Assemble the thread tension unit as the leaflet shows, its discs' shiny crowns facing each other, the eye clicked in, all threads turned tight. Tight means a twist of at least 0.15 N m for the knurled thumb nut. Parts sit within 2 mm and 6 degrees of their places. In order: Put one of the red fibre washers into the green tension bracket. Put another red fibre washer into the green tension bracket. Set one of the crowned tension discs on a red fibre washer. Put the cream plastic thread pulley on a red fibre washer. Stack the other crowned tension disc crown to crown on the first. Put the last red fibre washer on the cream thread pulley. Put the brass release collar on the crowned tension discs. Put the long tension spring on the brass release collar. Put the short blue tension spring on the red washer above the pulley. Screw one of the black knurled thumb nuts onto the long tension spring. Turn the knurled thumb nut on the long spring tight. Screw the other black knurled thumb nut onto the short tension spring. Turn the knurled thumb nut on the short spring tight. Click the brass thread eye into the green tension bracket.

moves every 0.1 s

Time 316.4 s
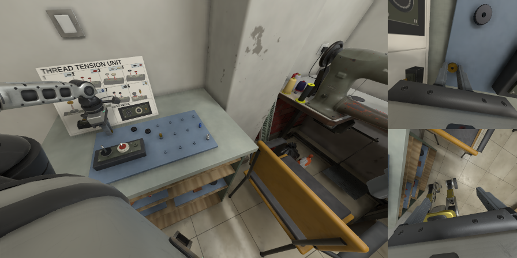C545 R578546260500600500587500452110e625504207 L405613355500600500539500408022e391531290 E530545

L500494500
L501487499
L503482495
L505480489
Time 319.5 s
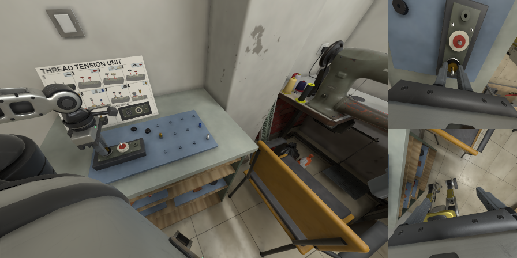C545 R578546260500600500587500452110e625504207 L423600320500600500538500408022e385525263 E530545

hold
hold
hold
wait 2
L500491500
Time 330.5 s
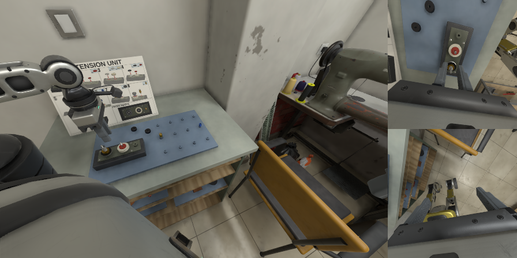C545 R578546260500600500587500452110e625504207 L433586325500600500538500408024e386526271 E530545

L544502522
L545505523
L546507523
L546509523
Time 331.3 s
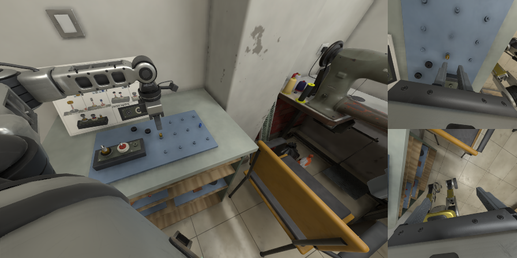C545 R578546260500600500587500452110e625504207 L472592346500600500539500408024e408538313 E530545

L546512522e541508531
L546512523e542507527
L545513523e543509523
L545512523
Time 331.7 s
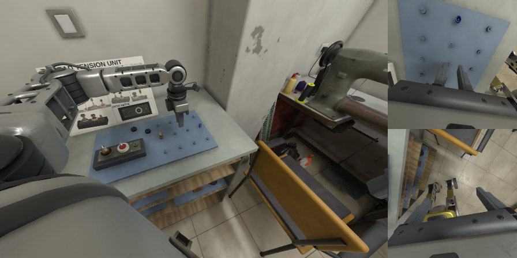C545 R578546260500600500587500451110e625504207 L492598356500600500539500408024e426542326 E530545

L545511522
L539510520
L531509516
L521508511
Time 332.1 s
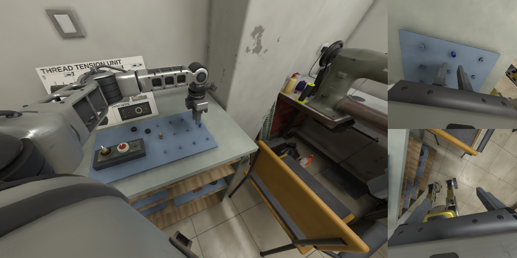C545 R578546260500600500587500452110e625504207 L510603365500600499539499408024e447545332 E530545

L513506507
L505504504
L501501501
hold
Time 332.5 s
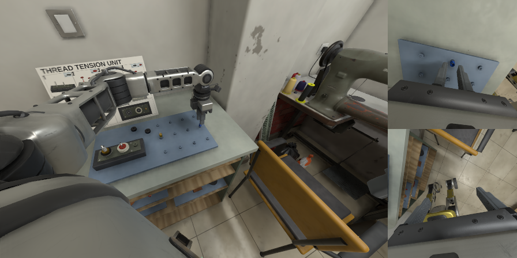C545 R578546260500600500587500452110e625504207 L512604366500600500539500408024e449546332 E530545

hold
hold
L499504500
L499509500
L499513500
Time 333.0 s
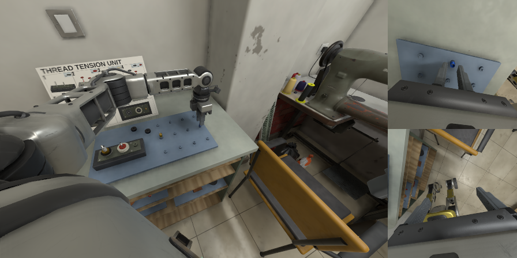C545 R578546260500600500587500452110e625504207 L512606366500600500539500408024e448546332 E530545

L500515499
L500511499
hold
L500501501
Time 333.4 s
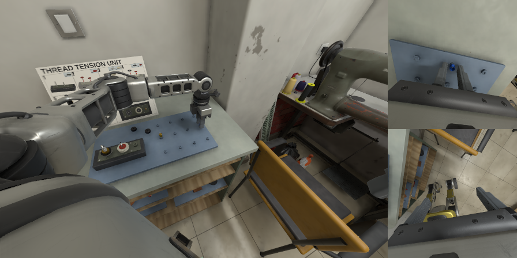C545 R578546260500600500587500452110e625504207 L512610366500600500538500408024e449548332 E530545

L500500501500500500484
L500500500
hold
hold
L500500500500500500496
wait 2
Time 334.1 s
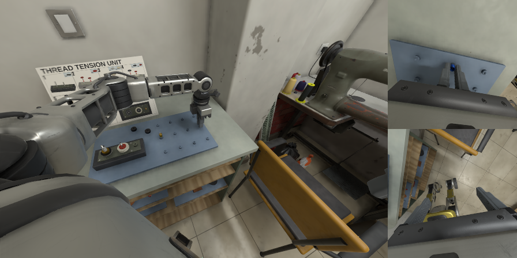C545 R578546260500600500587500452110e625504207 L512610366500600500538500408012e449548332 E530545

L500494500
L499487499
L495485497
L489486494
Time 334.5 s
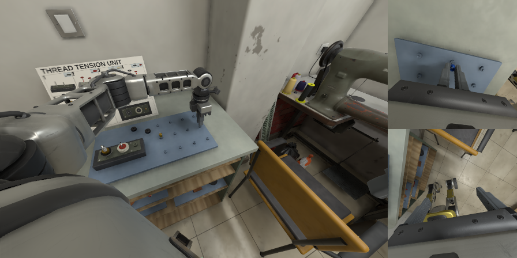C545 R578546260500600500587500452110e625504207 L511606365500600500538500408012e447547332 E530545

L477487489
L467488484e464491493
L461489480e458490489
L458489478
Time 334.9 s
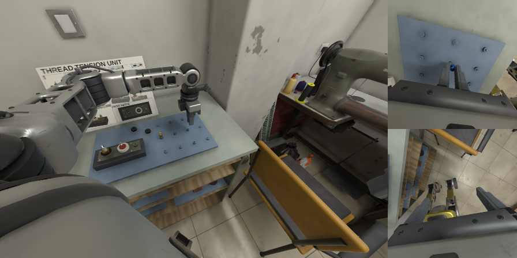C545 R578546260500600500587500452110e625504207 L498600359500600501538500408012e433543329 E530545

L457490477
L456490477
L456490477
L456491477
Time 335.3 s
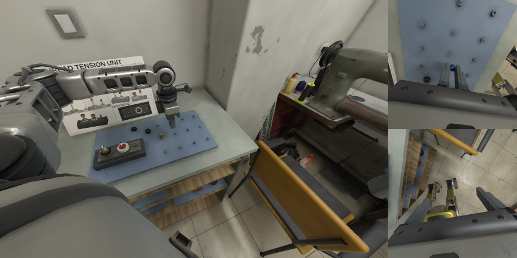C545 R578546260500600500587500452110e625504207 L479596349500600501538500408012e414540318 E530545

L457491477
L457492477
L457493478
L457493478
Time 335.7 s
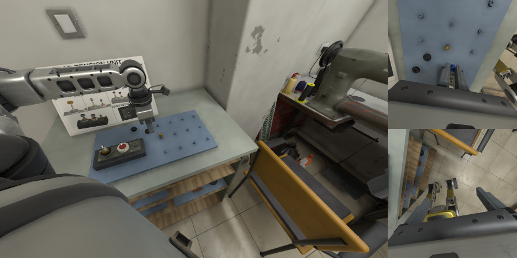C545 R578546260500600500587500452110e625504207 L461592339500600501538500408012e398534303 E530545

L457494478
L458496478
L463498480e483490458
L470499484e489493465
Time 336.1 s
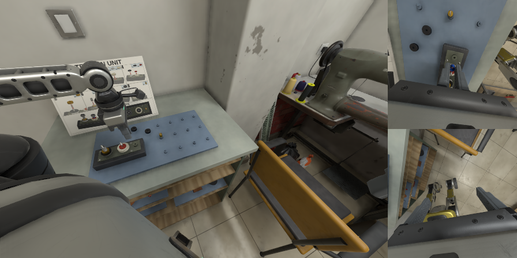C545 R578546260500600500587500452110e625504207 L443591329500600500538500408012e388528283 E530545

L479501490
L487503494
L495503497
L498502499
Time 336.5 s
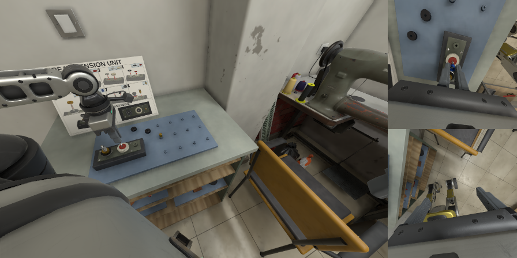C545 R578546260500600500587500452110e625504207 L437591326500600500538500408012e386526275 E530545

L500500500
hold
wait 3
L500503500
L500507500
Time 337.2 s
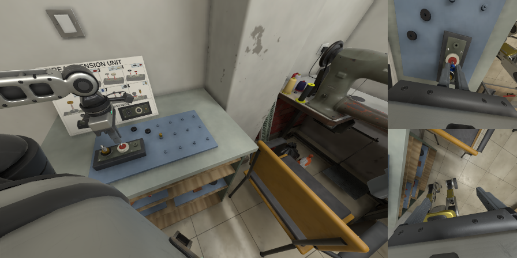C545 R578546260500600500587500452110e625504207 L437592326500600500538500408012e386526275 E530545

L500509500
L500510500
L500513500
L500515500
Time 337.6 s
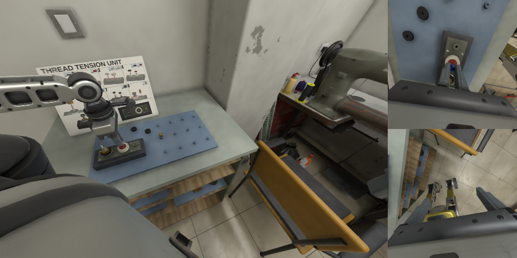C545 R578546260500600500587500452110e625504207 L437596326500600500538500408012e387526276 E530545

L500511500
L500504500500500500510
L500501500500500500509
L500500500
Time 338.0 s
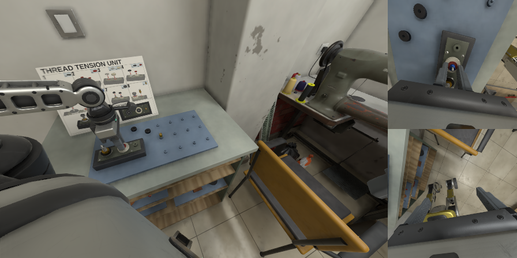C545 R578546260500600500587500452110e625504207 L437599326500600500538500408021e387526277 E530545

hold
hold
hold
L500487500
L500476501500500500517
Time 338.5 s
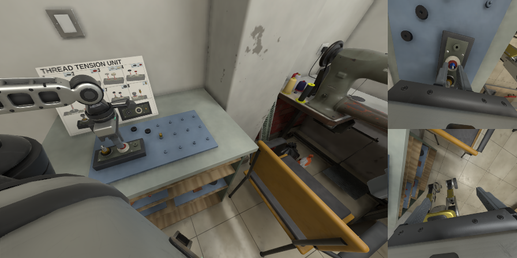C545 R578546260500600500587500452110e625504207 L437596326500600500538500408026e387525277 E530545

L500478504500498500500
L499486510500496500500
L497494520500493500500
L496500529500491500500
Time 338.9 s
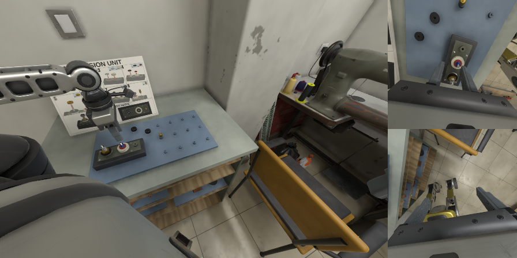C545 R578546260500600500587500452110e625504207 L436590332500600500545500411038e387526278 E530545

L495506536500489500500
L495510539500487500500
L495516540500486500500
L495520539500487500500
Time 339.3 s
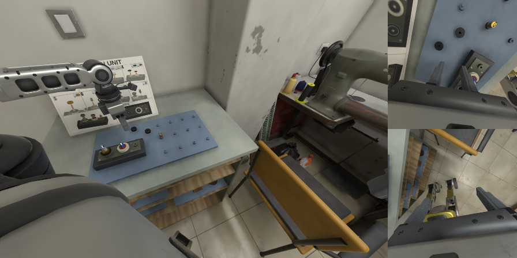C545 R578546260500600500587500452110e625504207 L434596349500600500562499421038e391529290 E530545

L496522533500489500500
L497523527501491500500
L497521519501494501500
L498517511501496501500
